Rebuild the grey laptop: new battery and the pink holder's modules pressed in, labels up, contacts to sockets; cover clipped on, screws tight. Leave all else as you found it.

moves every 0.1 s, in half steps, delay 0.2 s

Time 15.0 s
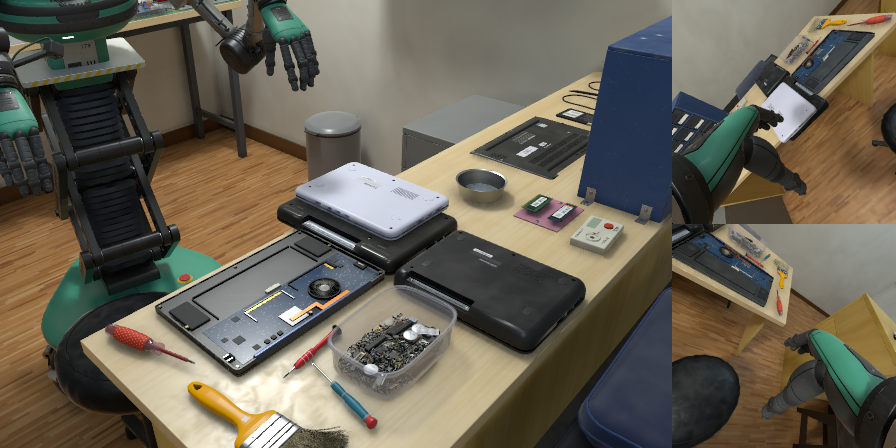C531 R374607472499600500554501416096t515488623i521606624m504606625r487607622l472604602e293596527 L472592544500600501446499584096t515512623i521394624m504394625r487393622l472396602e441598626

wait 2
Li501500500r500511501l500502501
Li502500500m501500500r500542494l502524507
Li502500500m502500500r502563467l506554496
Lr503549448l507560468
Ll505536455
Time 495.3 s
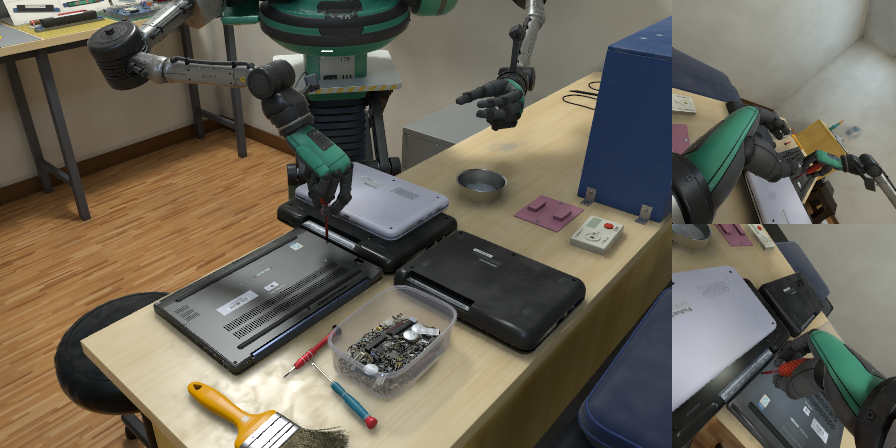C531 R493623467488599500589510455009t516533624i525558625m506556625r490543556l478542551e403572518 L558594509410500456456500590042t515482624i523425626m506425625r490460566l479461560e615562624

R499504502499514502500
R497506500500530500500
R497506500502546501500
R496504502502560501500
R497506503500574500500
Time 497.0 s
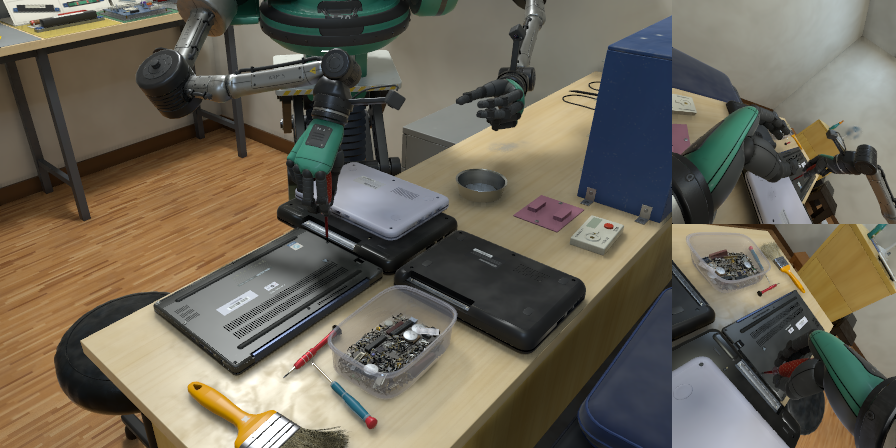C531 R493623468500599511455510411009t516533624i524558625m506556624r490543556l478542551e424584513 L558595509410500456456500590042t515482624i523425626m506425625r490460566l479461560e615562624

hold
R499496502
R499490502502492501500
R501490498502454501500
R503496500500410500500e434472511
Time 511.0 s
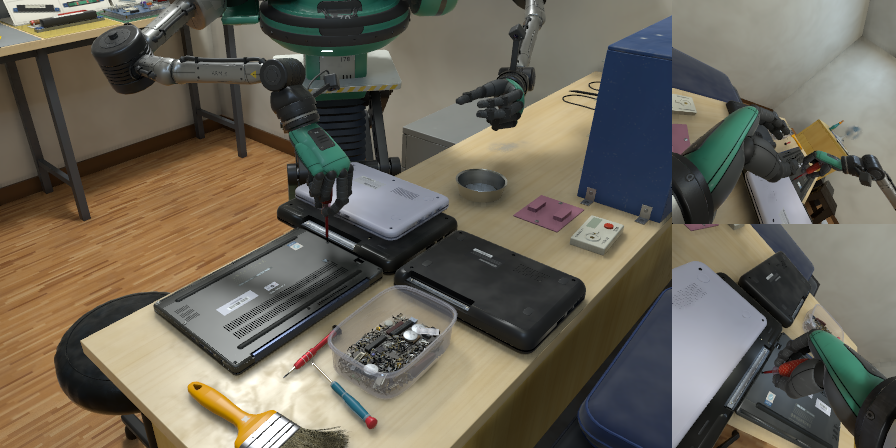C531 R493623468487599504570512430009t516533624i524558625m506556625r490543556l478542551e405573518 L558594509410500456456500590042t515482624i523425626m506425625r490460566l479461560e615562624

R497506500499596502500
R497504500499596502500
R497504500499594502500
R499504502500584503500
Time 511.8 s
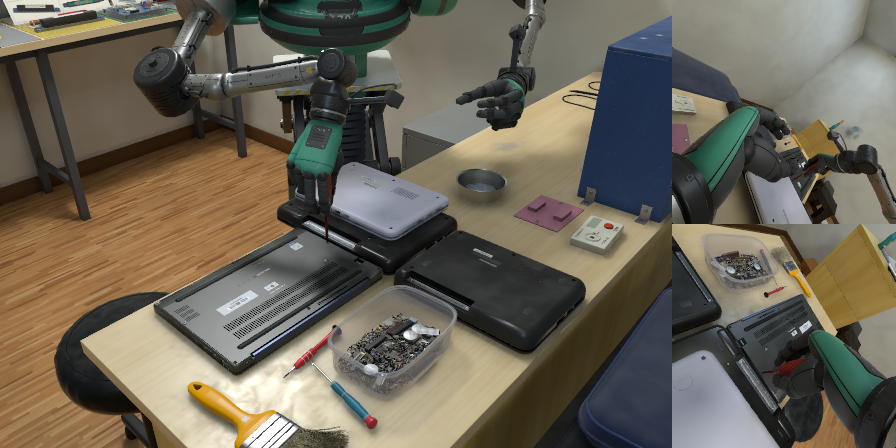C531 R493623468499599513460512409009t516533624i524558625m506556625r490543556l478542551e423583513 L558594509410500456456500590042t515482624i523425626m506425625r490460566l479461560e615562624

hold
hold
R500498500
R500490500500492500500
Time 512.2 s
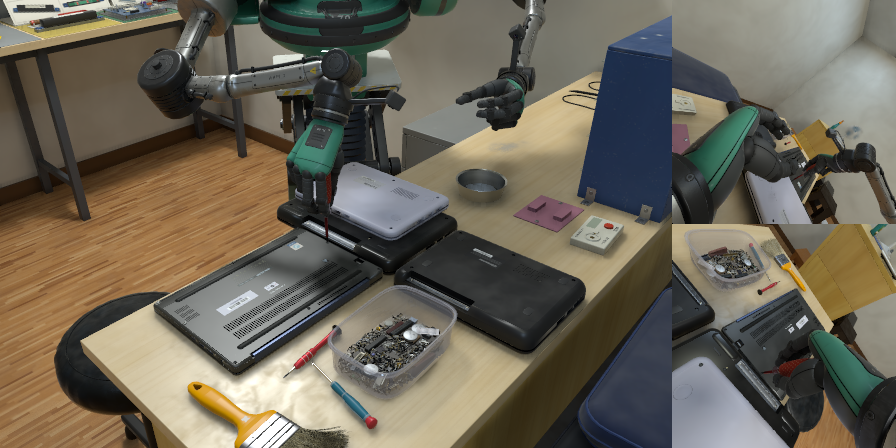C531 R493623468500599514455512411009t516533624i523559625m506556625r490543556l478542551e425584513 L558594509410500456456500590042t515482624i523425626m506425625r490460566l479461560e615562624

R500490500500452500500
R503494500500410503500e437472508
R503498503500388503500
R503498503500382500500
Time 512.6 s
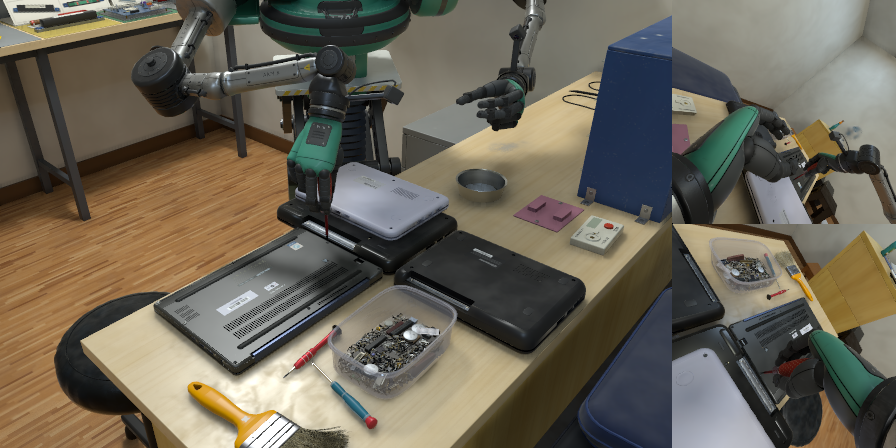C531 R493622468496599513476512404010t516533624i523559625m506557625r490543556l478542551e422583514 L558595508410500456456500590042t515482624i523425626m506425625r490460566l479461560e615562624

R503498503501380498500
R503498503500382497500e452470515
R503498503500384497500
R503498503500386497500
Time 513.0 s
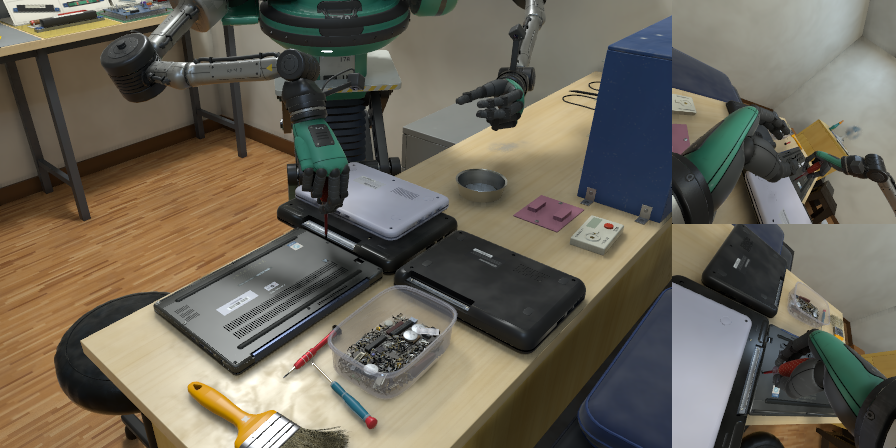C531 R493622468486599506556513419010t516533624i523559625m506557625r490543556l478542551e408577517 L558594509410500456456500590042t515482624i523425626m506425625r490460566l479461560e615562624

R502496501500388497500
R502498501500388497500
R502498501500386497500
R500498503501382498500
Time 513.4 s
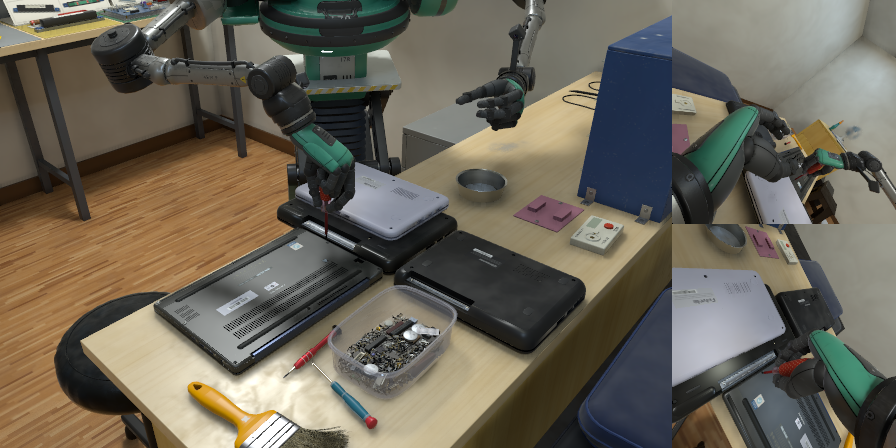C531 R493622468486599494598513485010t516533624i523559625m506557625r490543556l478542551e405573517 L558594509410500456456500590042t515482624i523425626m506425625r490460566l479461560e615562624

R500498503501382498500
R499498502501382498500
R499498502503382500500e581480463
R499500502503380500500
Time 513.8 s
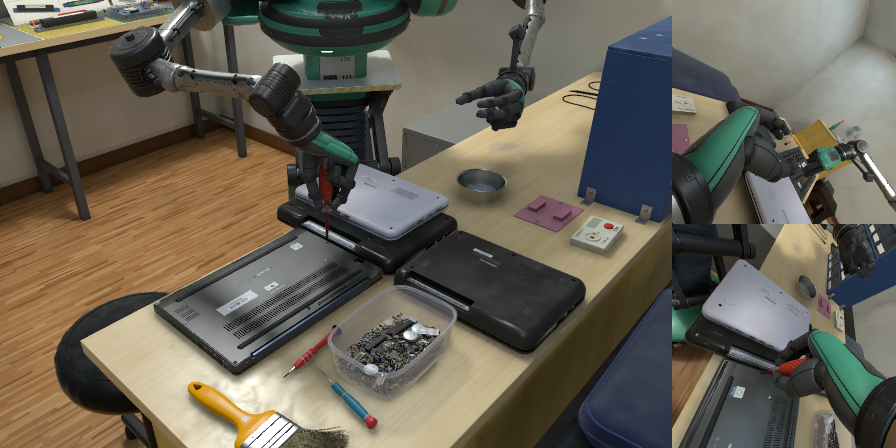C531 R494622468496599486576512563010t516533624i523559625m506557625r490543556l478542551e415573511 L558595508410500456456500590042t515482624i523425626m506425625r490460566l479461560e615562624

R498500499502382501500
R500500500502384501500e573458474
R500498500502420501500e546454481
R498498499502466501500
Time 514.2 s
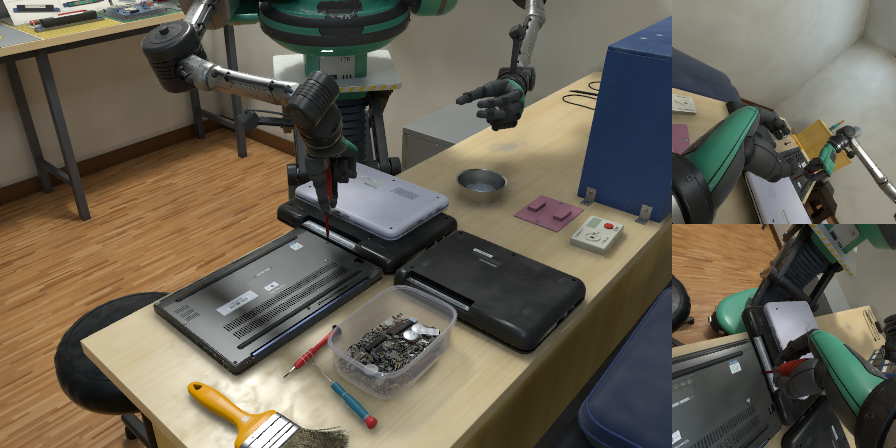C531 R494622468508599489502510599010t516533624i523559625m506557625r490543556l478542551e431569505 L558595508410500456456500590042t515482624i523425626m506425625r490460566l479461560e615562624

hold
hold
R497500500
R497502497
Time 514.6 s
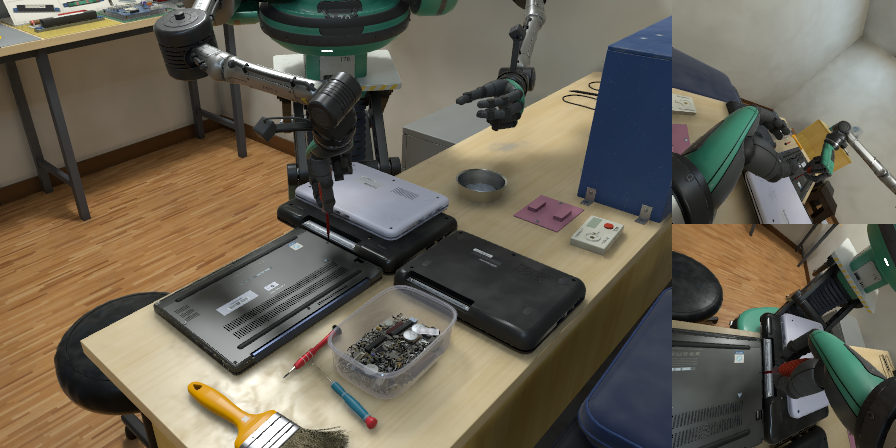C531 R494622468511599493477510597010t516533624i523559625m506557625r490543556l478542551e437563502 L558595509410500456456500590042t515482624i523425626m506425625r490460566l479461560e615562624

R497504497
R500506500t500516494m500495497
hold
hold
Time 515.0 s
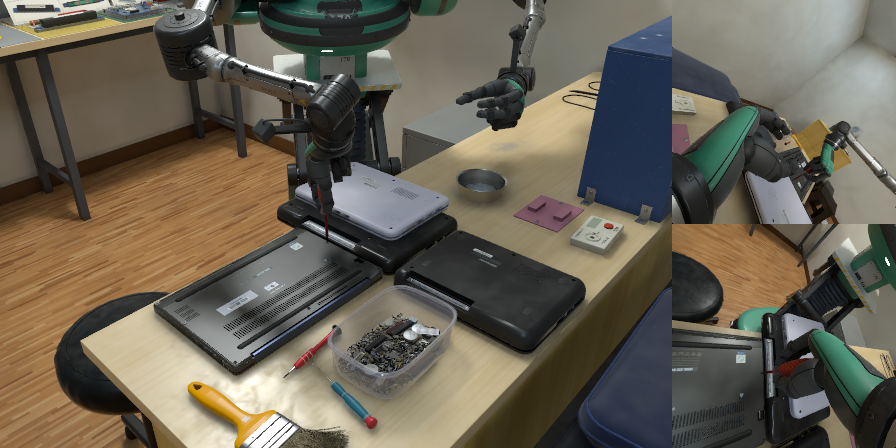C531 R493623468510599493477509597010t516533624i523559625m506557625r490543556l478542551e437563502 L558595508410500456456500590042t515482624i523425626m506425625r490460566l479461560e615562624

hold
R500502500500508500500
R500502500500522500500
R498502499500538500500
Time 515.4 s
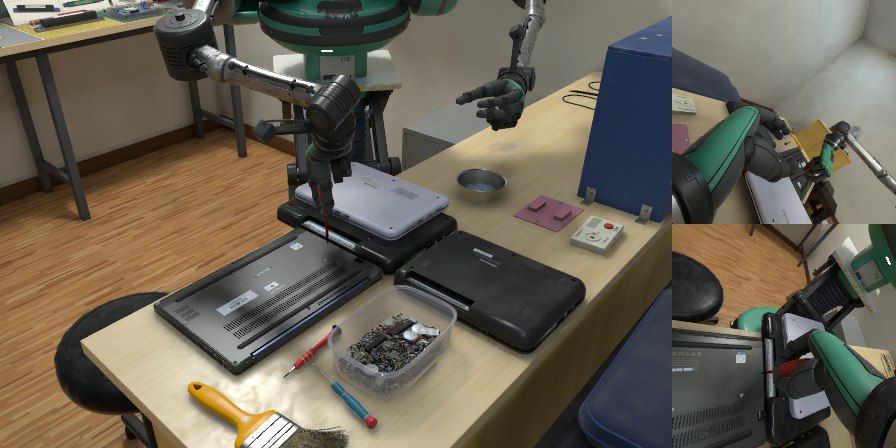C531 R493623468510599493478510597010t515533624i523559625m506557625r490543556l478542551e437564502 L558595509410500456456500590042t515482624i523425626m506425625r490460566l479461560e615562624

R498504499500552500500
R500504500498568499500
R500504500498584499500
R500504500500596500500
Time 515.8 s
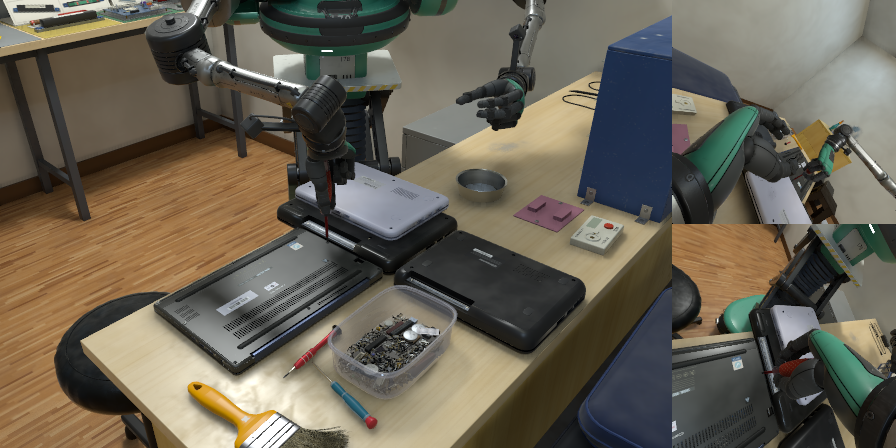C531 R493623468507599490508510599010t515533624i523559625m506557624r490543556l478542551e433565503 L558594509410500456456500590042t515482624i523425626m506425625r490460566l479461560e615562624

R498504499500602500500
R498504499498604499500
R497504500498602499500
R499504502500600500500
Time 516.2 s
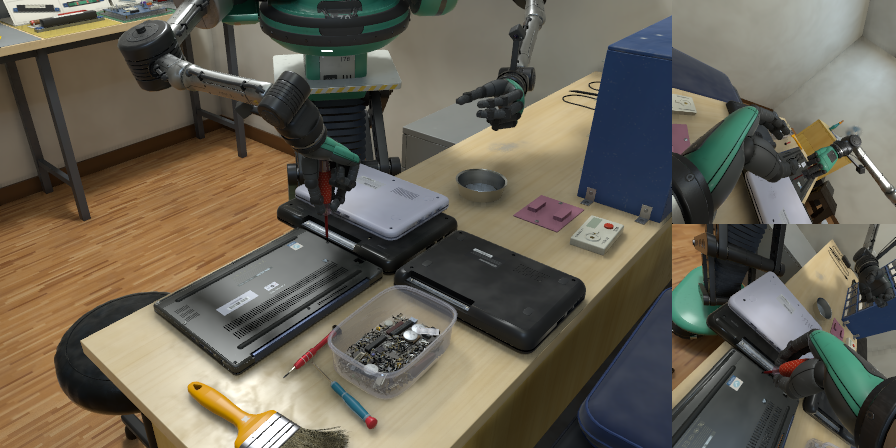C531 R493623468498599487569511571010t515533624i523559625m506557624r490543556l478542551e420569508 L558595509410500456456500590042t515482624i523425626m506425625r490460566l479461560e615562624

R500504500500596500500
R500504500498592499500
R499504502498586499500
R499506502500576500500
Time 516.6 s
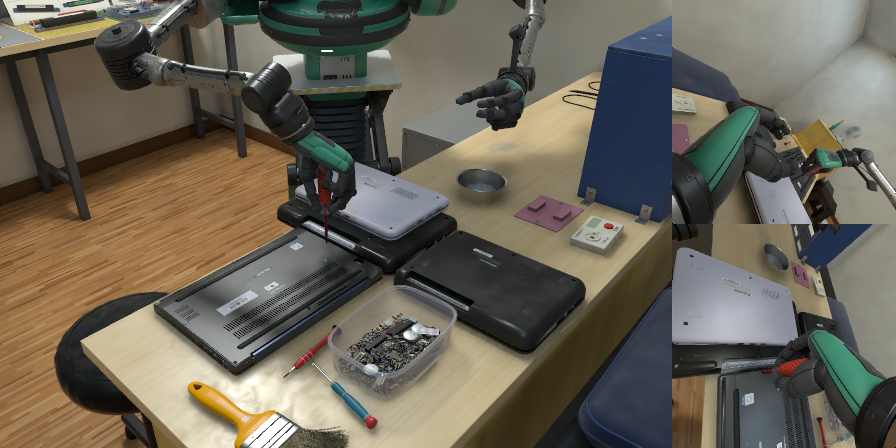C531 R493623468489599491599511509010t515533624i523559625m506557624r490543556l478542551e408571515 L558595509410500456456500590042t515482624i523425626m506425625r490460566l479461560e615562624

R500506500500562500500
R500504500500542500500
R499504502500520500500
hold
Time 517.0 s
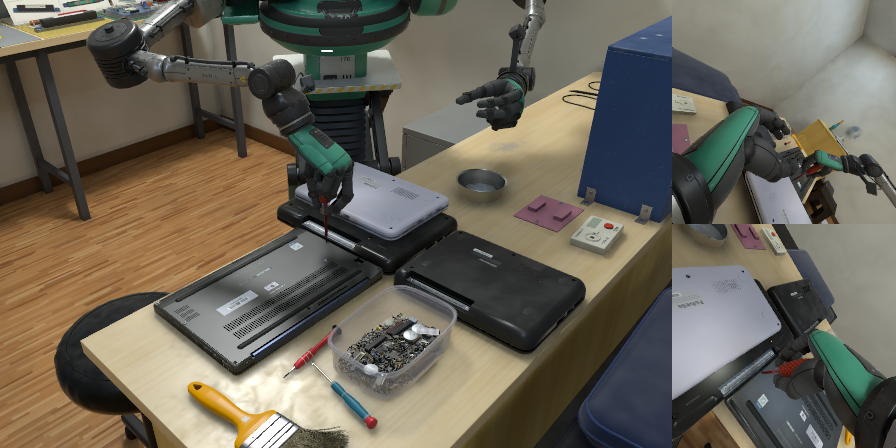C531 R493623468487599496591511460010t515533624i523559625m506557624r490543556l478542551e403571518 L558594509410500456456500590042t515482624i523425626m506425625r490460566l479461560e615562624

hold
R500504500
R500502500
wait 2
R502500501
R502498501
Rt501514496i499492498m500496499
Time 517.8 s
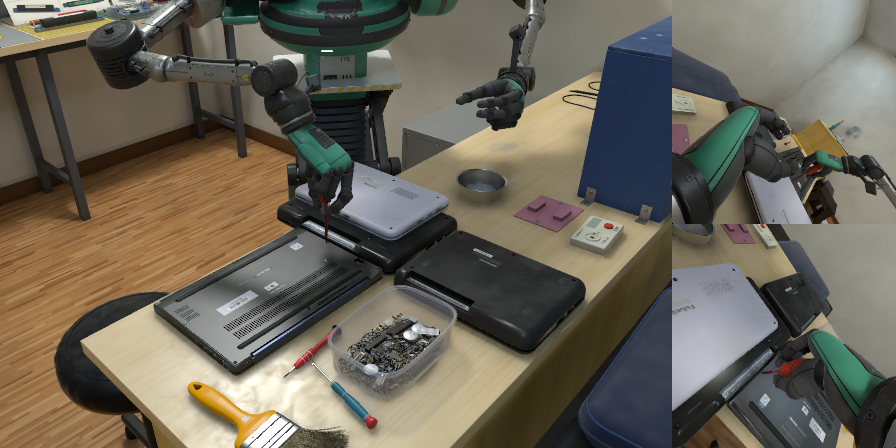C531 R493623468486599497589511456010t515533624i523559625m506557624r490543556l478542551e403571518 L558594509410500456456500590042t515482624i523425626m506425625r490460566l479461560e615562624

Rt501512496i499493498m500497499
R501500498
R501502498
hold
hold
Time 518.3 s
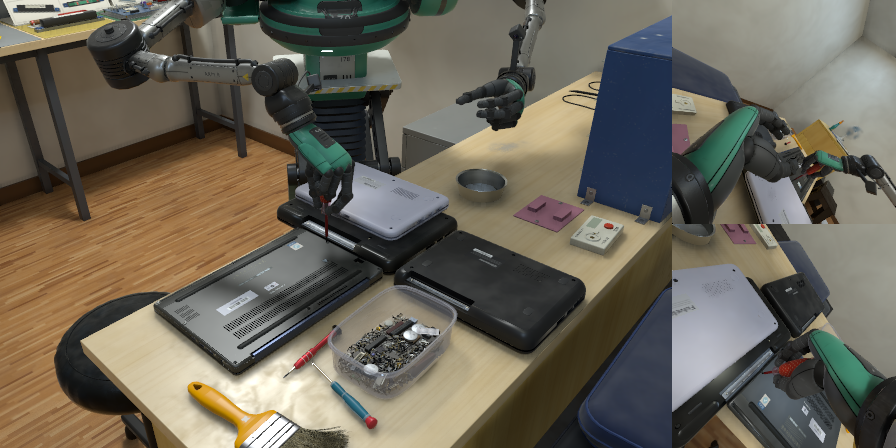C531 R493623468486599497589511456010t515533624i524559626m506557625r490543556l478542551e403571518 L558594509410500456456500590042t515482624i523425626m506425625r490460566l479461560e615562624

hold
Rt502514495i499492497m500496498
Rt502516495m500495498
Rt502517495i498491497
R502500501
hold
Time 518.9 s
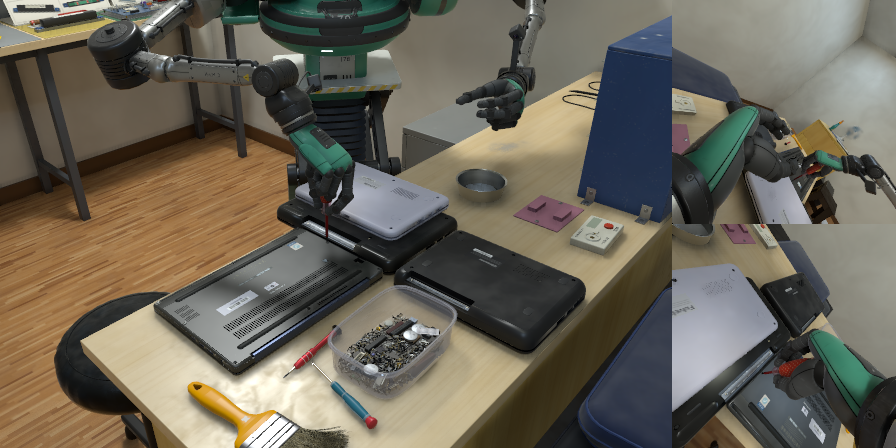C531 R494623468486599497589511456009t515533624i525558625m506557625r490543556l478542551e403571518 L558595509410500456456500590042t515482624i523425626m506425625r490460566l479461560e615562624

R500500500500504500500t503517494
R500502500500516500500
R501504498500530500500
R500504497500546500500
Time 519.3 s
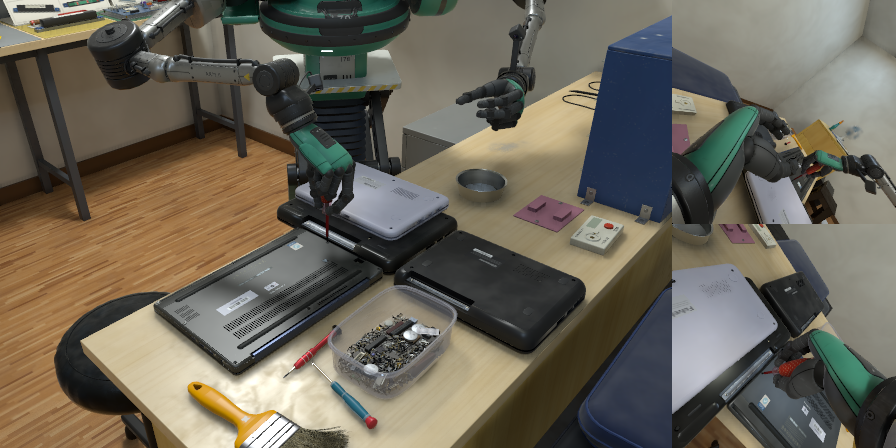C531 R494623468486599497588511453009t515533624i524559625m506557625r490543556l478542551e403571518 L558595508410500456456500590042t515482624i523425626m506425625r490460566l479461560e615562624

R500504497500560500500
R500504497500574500500
R500504497500584500500
R498504499499592502500
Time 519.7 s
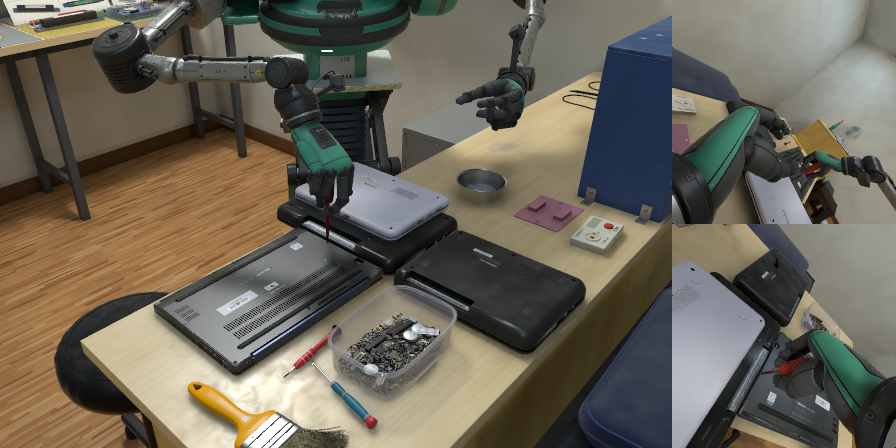C531 R494623468486599502566511425009t515533624i524558625m506557625r490543556l478542551e405573518 L558594509410500456456500590042t515482624i523425626m506425625r490460566l479461560e615562624

R497504497499598502500
R498504496500598500500
R497504497500590500500
R498504499500576503500
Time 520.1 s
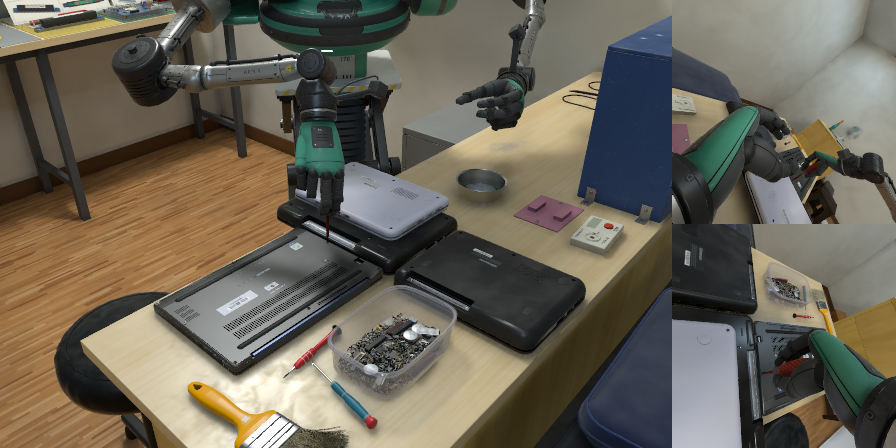C531 R494623468491599510505510401009t516533624i524558625m506557625r490543556l478542551e414578515 L558594509410500456456500590042t515482624i523425626m506425625r490460566l479461560e615562624

R500506500500558503500
R500504500502532501500
R497504500500512500500
hold
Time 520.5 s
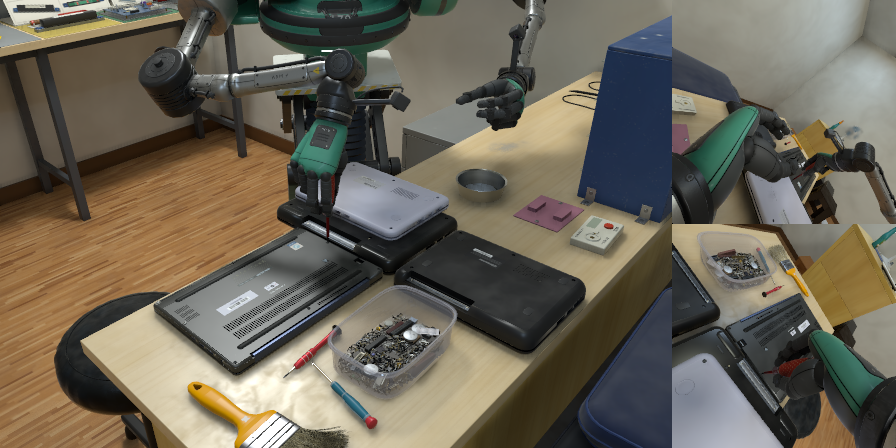C531 R494623468496599513457510410009t516533624i524558625m506557625r490543556l478542551e425583513 L558594509410500456456500590042t515482624i523425626m506425625r490460566l479461560e615562624

hold
R500496500
R500490500502492501500
R501488498500452500500
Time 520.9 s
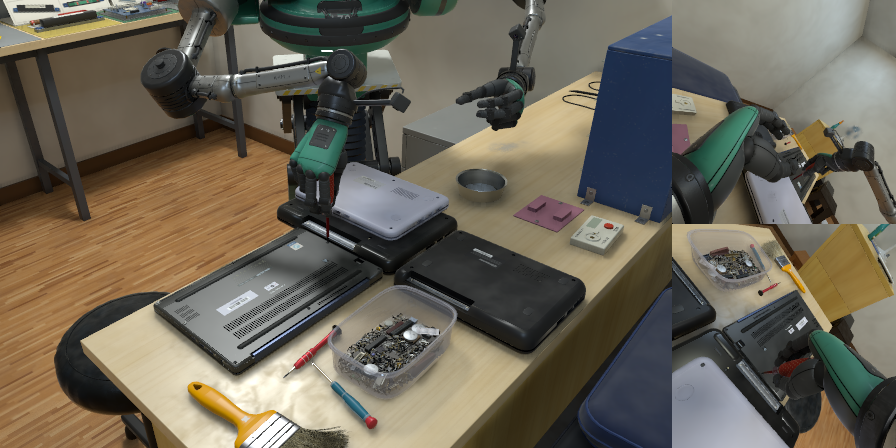C531 R494623468497599513455510411009t516533624i524559625m506557625r490543556l478542551e426583513 L558594509410500456456500590042t515482624i523425626m506425625r490460566l479461560e615562624

R502494501500410500500e431472509
R500498503500388500500
R500498503501382498500
R502498504501382498500
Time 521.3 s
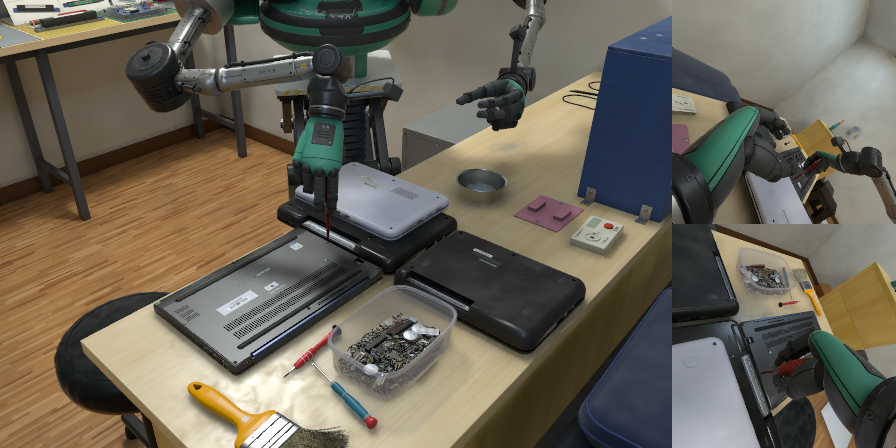C531 R494621468491599511497511401009t516533624i524559626m506557625r490543556l478542551e420580513 L558595508410500456456500590042t515482624i523425626m506425625r490460566l479461560e615562624

R502498504501382498500
R500498503500384497500e463472511
R499498502501388496500
R497498500503388497500
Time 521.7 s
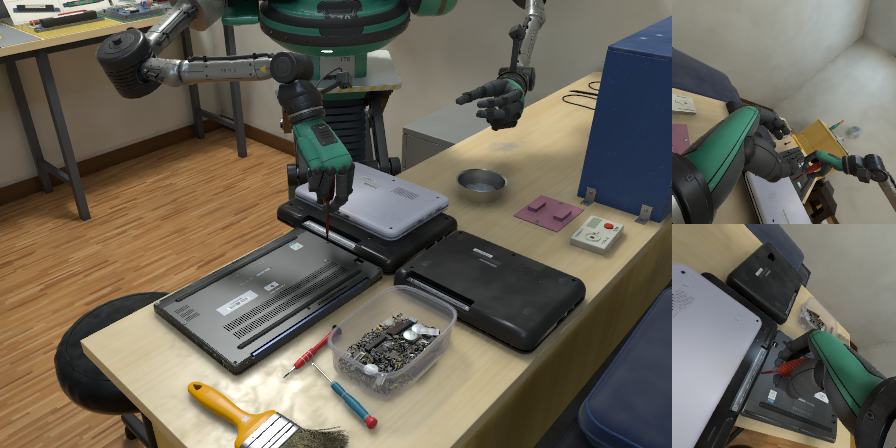C531 R494621468485599502573513432009t516533624i524559626m506557625r490543556l478542551e407575517 L558594509410500456456500590042t515482624i523425626m506425625r490460566l479461560e615562624

R497498500501388498500
R498496499501386498500
R499498502503384497500
R499496502504382498500
